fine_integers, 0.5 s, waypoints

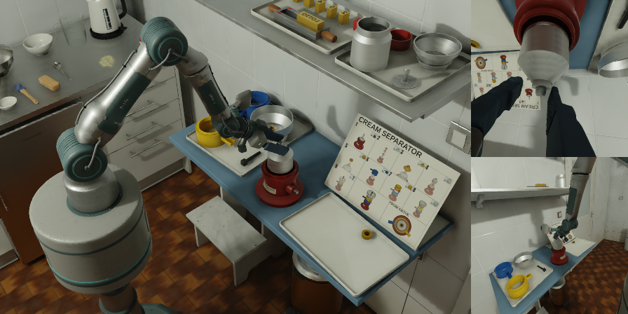R 687 -26 240, 81 -4 -59, 17 97 16, 47. Base. Camera -69 -1250 1449, 32 67 -67, 89 -46 -4
68691,-2555,23987,2812,21871,851,4722,0,0,0

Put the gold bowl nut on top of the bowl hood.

62425,-2687,29310,-1111,22515,-1172,4722,9,-9,-2
